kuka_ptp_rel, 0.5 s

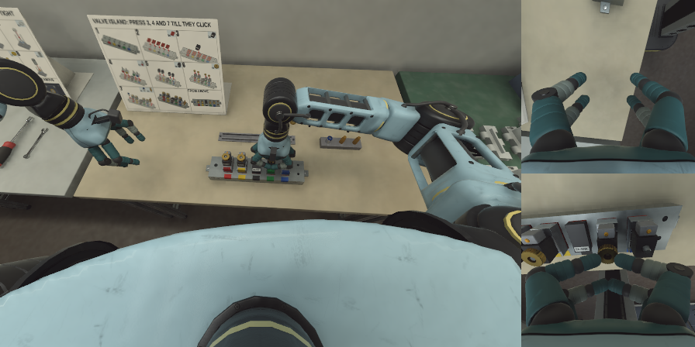R joints 65 33 -78 117 -101 96 4, 340 -59 95, -15 4 -99, -22 -98 0, 14, tips 19 -15 109, 19 15 109, -19 6 107, -19 -6 107. L joints 100 87 -101 119 101 -82 30, 388 322 166, 0 -22 -98, -100 2 0, 58, tips 19 37 131, 19 -37 131, -19 -36 131, -19 37 131. Torso joints 718. Base. Camera 111 -4 574, 39 -4 -92, -9 -100 0

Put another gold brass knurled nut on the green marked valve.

R: PTP_REL {A1 -3.87, A2 1.12, A3 3.40, A4 2.13, A5 -5.39, A6 -3.04, A7 40.97}
R: GRIP(0.0)
L: GRIP(58.1)
